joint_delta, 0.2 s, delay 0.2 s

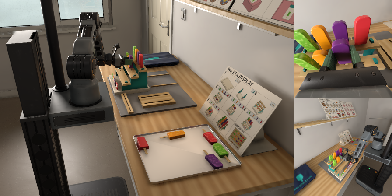R joints -75 54 95 -98 74 -31, 368 462 191, 98 0 -17, 0 -100 0, 39. Torso joints 579. Base. Camera 67 -1210 775, 21 87 -45, 97 -25 -1

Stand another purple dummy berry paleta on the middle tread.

R500533486494503519510 B500500500
